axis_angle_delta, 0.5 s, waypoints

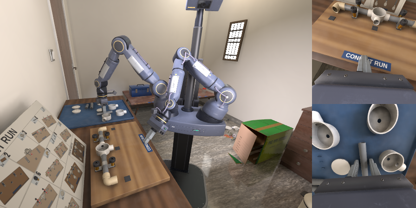R 82 -608 23, 0 0 -100, 73 68 0, 32. L 350 -202 35, 50 -46 -73, -67 -74 1, 0. Base. Camera 938 -38 478, -91 -19 -36, -22 98 4

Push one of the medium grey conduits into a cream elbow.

right position: 0.0 0.0 -0.3; gripper: 0.0
left position: -0.4 0.7 -1.7; rotation: 0.79 0.61 0.01 2.9; gripper: 0.0
